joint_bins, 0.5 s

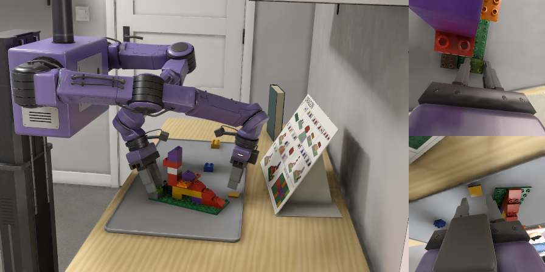R joints 90 -5 58 39 -27 -95 72, 577 -11 55, -21 2 -98, -11 -99 0, 42. L joints 95 2 64 116 32 84 84, 346 -78 46, 41 -12 -91, -28 -96 0, 32. Torso joints 703. Base. Camera 687 -1427 655, -14 94 -31, 99 15 3

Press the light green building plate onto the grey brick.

114 119 123 111 125 134 119 113 131 129 130 133 128 131 130 125 128 128 128 128
